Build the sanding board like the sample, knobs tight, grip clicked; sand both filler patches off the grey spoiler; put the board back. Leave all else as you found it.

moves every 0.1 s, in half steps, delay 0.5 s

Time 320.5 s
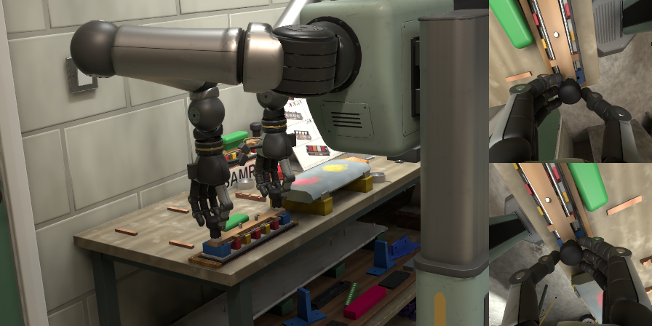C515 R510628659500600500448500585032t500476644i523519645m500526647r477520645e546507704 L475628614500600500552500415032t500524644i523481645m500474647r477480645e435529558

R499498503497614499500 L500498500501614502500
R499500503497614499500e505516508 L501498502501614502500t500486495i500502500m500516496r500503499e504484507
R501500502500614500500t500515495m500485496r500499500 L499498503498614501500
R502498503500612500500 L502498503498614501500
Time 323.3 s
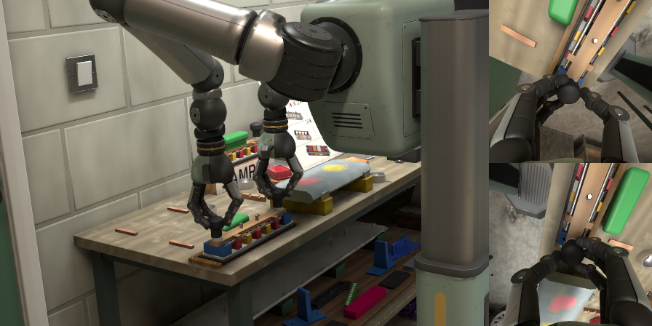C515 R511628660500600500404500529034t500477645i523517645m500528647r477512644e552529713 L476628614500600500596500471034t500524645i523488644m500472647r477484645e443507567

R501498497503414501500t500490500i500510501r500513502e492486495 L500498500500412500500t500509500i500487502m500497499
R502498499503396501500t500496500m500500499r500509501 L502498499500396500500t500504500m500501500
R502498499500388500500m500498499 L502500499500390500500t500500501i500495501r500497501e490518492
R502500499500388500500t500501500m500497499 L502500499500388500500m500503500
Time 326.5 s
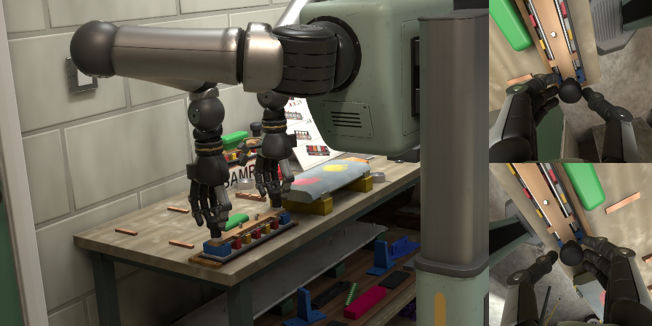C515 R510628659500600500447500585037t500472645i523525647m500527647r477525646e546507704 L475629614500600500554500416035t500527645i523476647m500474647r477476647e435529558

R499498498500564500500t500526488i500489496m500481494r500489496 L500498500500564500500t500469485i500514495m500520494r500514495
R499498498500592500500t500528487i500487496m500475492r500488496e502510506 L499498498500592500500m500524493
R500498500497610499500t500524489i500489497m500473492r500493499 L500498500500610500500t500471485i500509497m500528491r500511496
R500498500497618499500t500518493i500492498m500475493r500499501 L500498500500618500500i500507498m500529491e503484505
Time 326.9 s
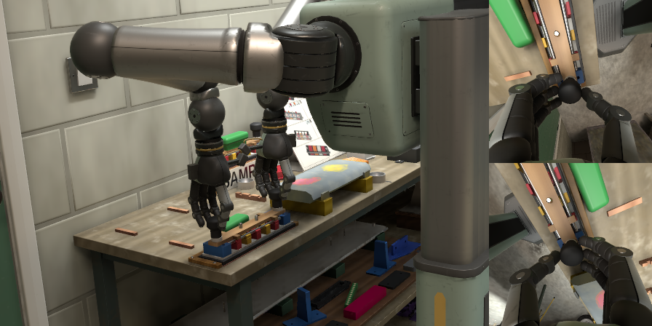C515 R510628659500600500445500583032t500477644i523521646m500527647r477522646e546507704 L475629613500600500555500417033t500525645i523479646m500474647r477480646e435530558

R500498500497620499500t500522490i500491497m500473492r500499500 L500498500501620502500
R501498502498618501500t500525488i500490497m500473492r500497500e502518506 L501498502499620503500
R501498502498620501500t500527486i500489496m500472491r500496498 L501498502498620501500
R501498504497620499500t500529486i500488496m500471491r500495499 L501498504498618501500e505480511
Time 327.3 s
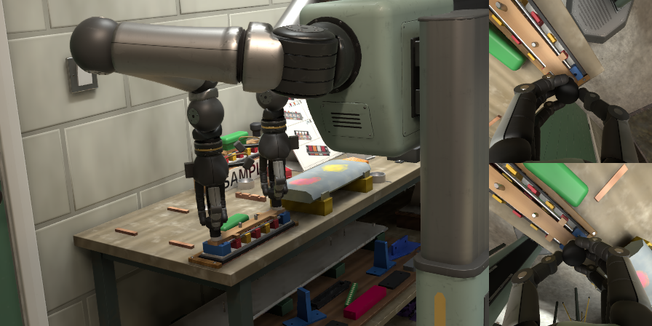C515 R510628659500600500494500600030t500481643i523516644m500529646r477511642e546509704 L475629613500600500506500400030t500520643i523488643m500472647r477486644e435528558

R502498503497620499500 L502498503501618502500
R505498504498620501500i500489496e508514509 L504496502499620503500
R505498504498618501500 L504498502499620503500
R505500504498620501500 L504498502499620503500e507482514
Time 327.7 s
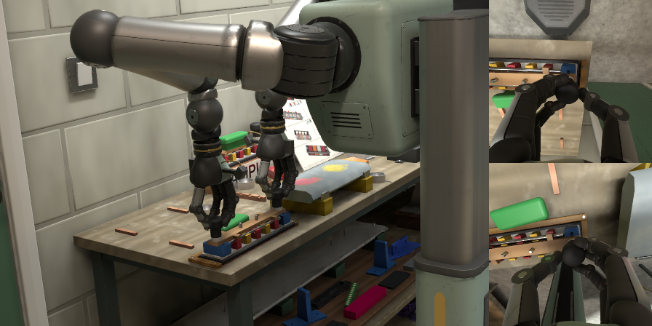C515 R509628659500600500574500568030t500480643i523515644m500528647r477510643e547513707 L474629613500600500426500433030t500520643i523489643m500472647r477487644e436525558

R505500504498620501500 L504498502501618502500
R507500503498618501500e507516507 L506498501501618502500
R506500501497618499500 L504498499501618502500
R507500500499616498500 L504498499501618502500e508482512
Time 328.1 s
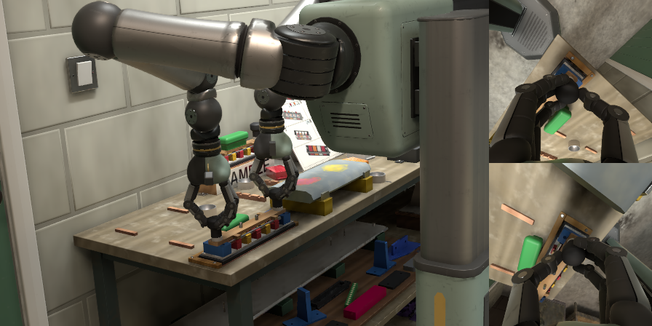C515 R509628660500600500599500485030t500480643i523514644m500528647r477509643e548517709 L474629614501600500401501514030t500520643i523489643m500472647r477487644e437521560

R506500498500612500500 L504498499501614502500
R504500499500600500500t500525488i500490496r500497498 L503498498501600502500
R503500498500586500500t500528486i500489495m500470489r500495497e502508503 L503498498503584501500e506486506
R502498499500572500500 L505498497502572499500
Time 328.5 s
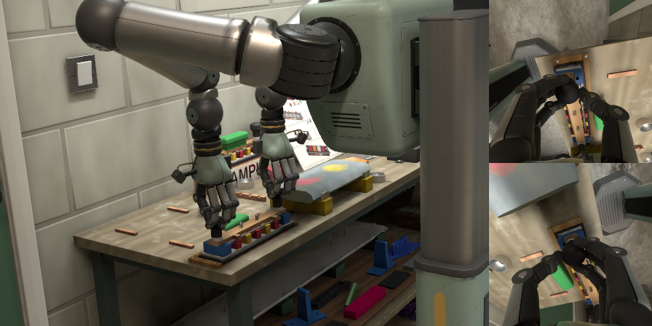C515 R510628660500600500551500414030t500480643i523514644m500528647r477509643e550520711 L474629615501600500449500586030t500520643i523489643m500472647r477487644e438518562

R503498498500564500500i500489496m500470490 L504496495502564499500t500472486m500529490
R502498499501560502500 L502496496503560501500
R502498499501560502500 L502496496503560501500
R502498499500560500500e500504500 L505496497502560499500
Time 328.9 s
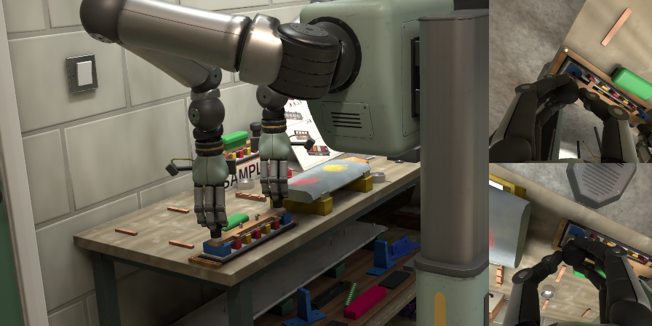C515 R510628660500600499469500405030t500481643i523514644m500528647r477510643e552524712 L475629615500600499530501595030t500520643i523489643m500472647r477487644e440514565

R502498499500558500500 L505498497502558499500
R499498498502544499500 L505496497502544499500e503490501
R499498498502530499500 L505496497502530499500
R500498500500524500500 L503498498502524499500r500508497
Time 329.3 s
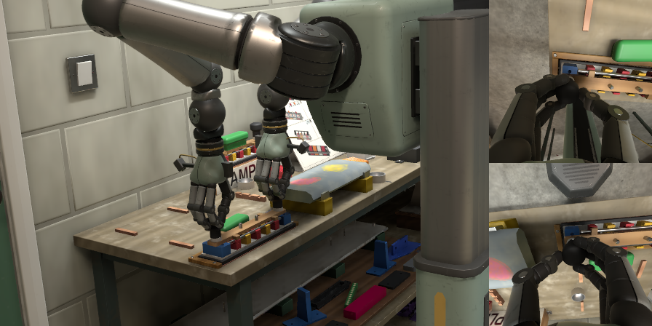C515 R511628660500600499431499428030t500481643i523514644m500528647r477509643e552526713 L475629615499600499569501572030t500520644i523489644m500472647r477488644e441512566

R500498500501524502500 L505496497502522499500
R500498500503524501500 L505496497501522497500
R498498501502522499500 L503498498501522497500
R498498501500522500500 L503496498502522499500
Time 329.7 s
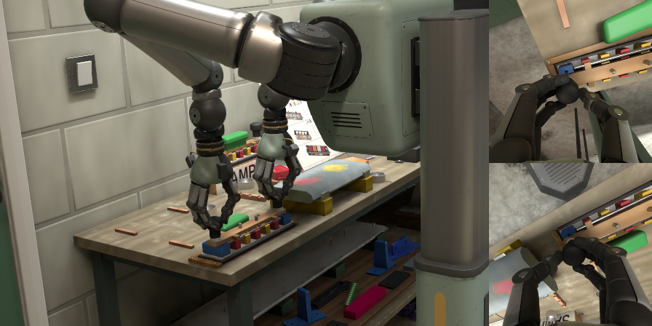C515 R511628660500600499413500451030t500481643i523513644m500528647r477509643e552526713 L475629615499600500587501549030t500520644i523489644m500472647r477488644e441510566

R498498501500524500500 L505496497500522500500
R500498500500524500500t500527487m500469489 L505498497499524498500
R498498501503524501500 L505498497501524497500
R498498501503524501500 L505496497502524499500
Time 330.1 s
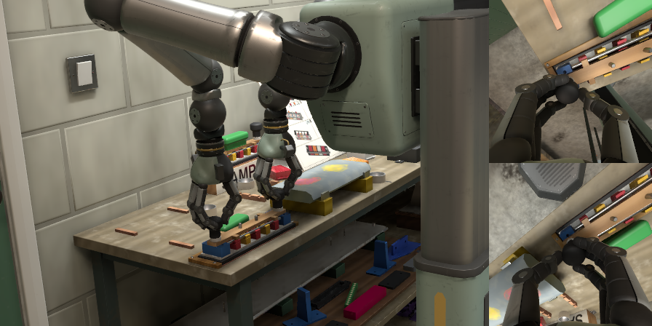C515 R511628660500600500406500466030t500481643i523513644m500528647r477509642e552527713 L475629614500600500594500534030t500520644i523489644m500472647r477488644e442510566

R498498501500524500500 L505498497502524499500
R498498501500526500500 L505498497501524497500
R498498501500526500500 L505498497501522497500
R498498501503524501500e497496499 L503498498502524499500t500472487i500507497m500530489r500507497
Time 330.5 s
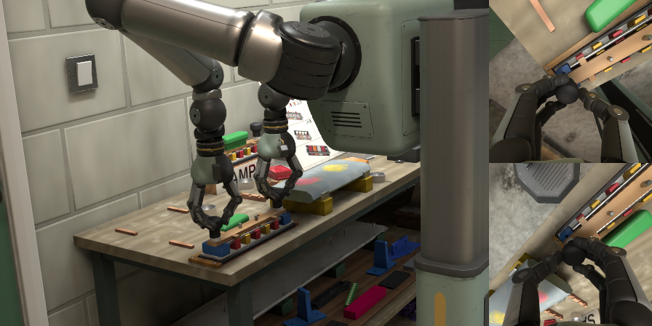C515 R511628660500600499403500478030t500481643i523513644m500528647r477509642e553528714 L475629614499600499598501522030t500520644i523489644m500472647r477488644e442509567

R498498501503524501500 L505498497500524500500e504492502
R502498499500500500500 L502498499500500500500
hold
hold
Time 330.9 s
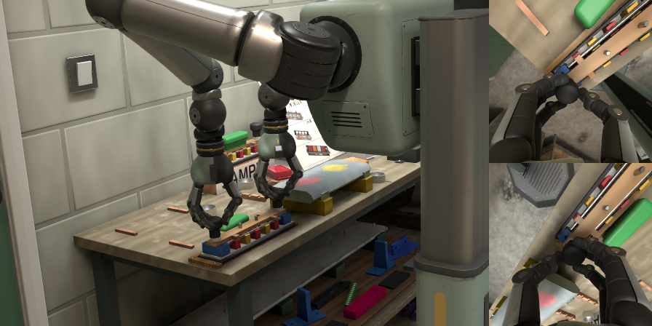C515 R511628659500600499400500492030t500481643i523513644m500528647r477509642e553529714 L475629614500600500600500508030t500520644i523488644m500472647r477489644e442509567

hold
hold
Lt500474487m500526491
R497498502503494501500 Lt500487495i500503499m500515496r500503499
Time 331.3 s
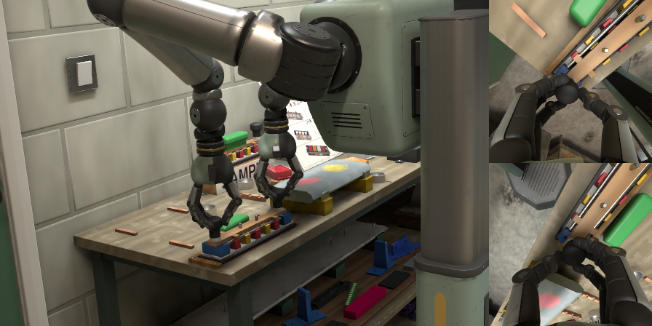C515 R511628659500600499400500496030t500481643i523513645m500528647r477509642e552528713 L475629614499600500600501504030t500519644i523489644m500472647r477488644e443508567

R494496506503488501500 L502500499500504500500t500501500i500499500m500501500r500500501
Lm500499500r500499500
hold
Lt500500499i500499500m500499500r500498500
R500496500502500499500 Lt500501500i500498500m500499500r500497500
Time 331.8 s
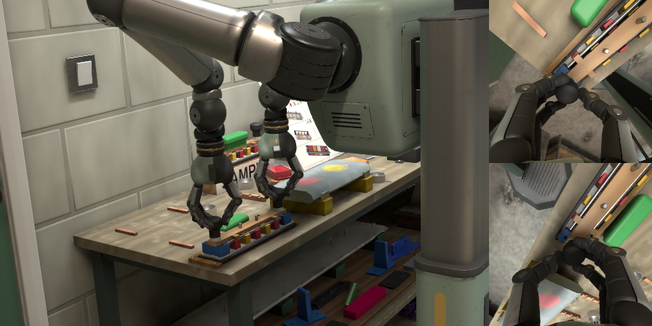C515 R511628659500600499400500496030t500481643i523513645m500528647r477509642e553528713 L475629614499600500600501504030t500519644i523489644m500472647r477488644e443508567

Lt500505500i500493501m500495500r500491501
L500498500500496500500t500510501i500483502m500491500r500481502
L499498498500478500500i500479502m500493499r500478502
L501498497502454499500i500484502m500497500r500484502
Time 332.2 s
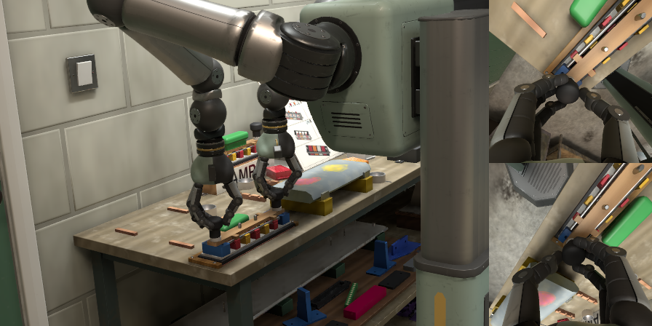C515 R511628660500600500400500490030t500481644i523513645m500528647r477509642e552528713 L475629614499600500600501503034t500522644i523487644m500470647r477488644e443508567

L502498499502432499500i500495501m500502500r500495501
L500498500500416500500m500503500r500501501
L499498498499408498500i500502500m500504500r500503500
L500498500501408497500t500498500m500501500r500501500
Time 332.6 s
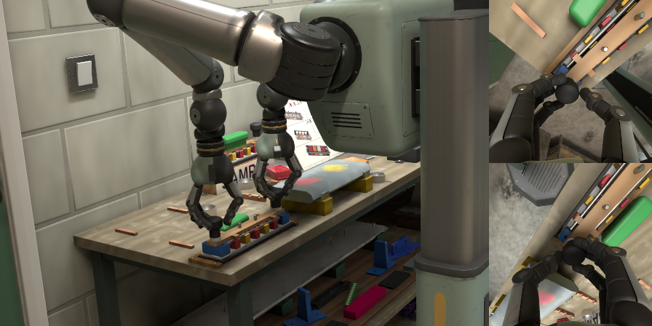C515 R510628660500600500401500490030t500481644i523513645m500528647r477509642e552528713 L475629614499600500600501504042t500526644i523482644m500466647r477481645e443508567

L500498500500422500500t500495500i500504500m500504500r500504500
L502498503500442500500t500491500i500507500m500507500r500507500e501504504
L504498502500468500500t500493500i500510500m500510500r500510500
Lt500495500i500506500m500512500r500505500
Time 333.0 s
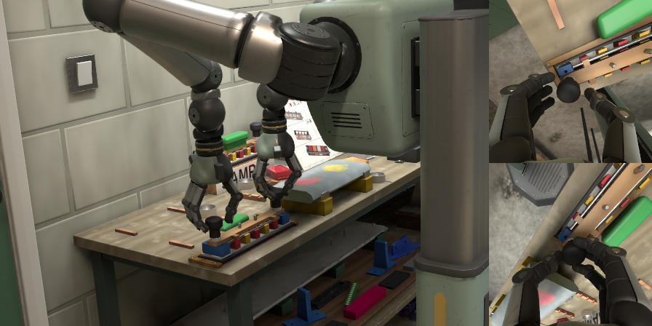C515 R510628660500600500401500490030t500480644i523513645m500528647r477509642e552528713 L475629614499600500587500549050t500532645i523468646m500464647r477467647e441511565

Rt500526488i500489495m500469488r500497499 Lt500495500i500505500m500507500r500505500
L502498499500500500500t500499500i500499500m500501499r500501500
Lt500487495i500505498m500507497r500506498
R502496499 L503500501500504500500t500475489i500512496m500515495r500512496
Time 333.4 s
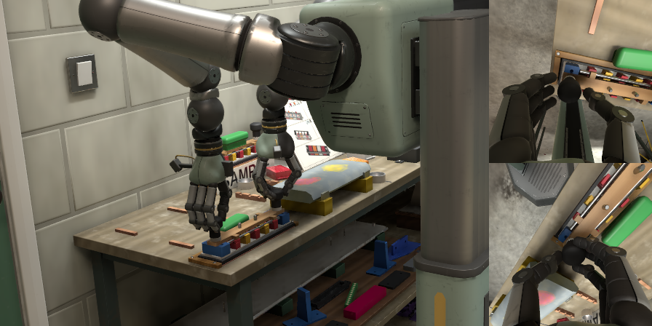C515 R510628660500600500401500490030t500480644i523513645m500528647r477509642e552528713 L475629615500600500547500588043t500528645i523472646m500468647r477471647e440513564

L502498499501520502500t500468483i500517494m500520494r500517494
L501498497501538502500t500471485i500513496m500522494
L502498496500550500500t500470484i500512496m500526492
L502496496500554500500r500505499
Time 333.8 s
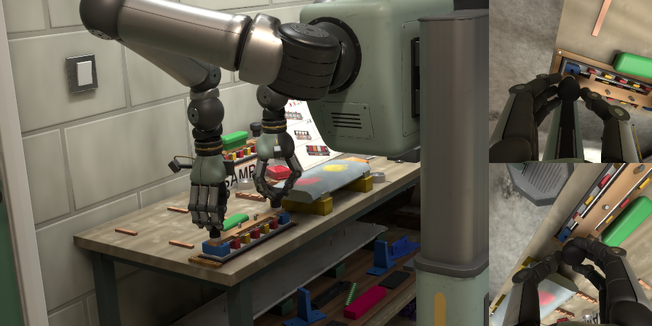C515 R510628660500600500401500490030t500480644i523513645m500528647r477509643e552528713 L475628615500600500543500590034t500524645i523478646m500472647r477478647e440513564

L502496496500556500500t500471485m500527492r500503499
L503498493500556500500
R502498499500500500500 L502498499500500500500
hold
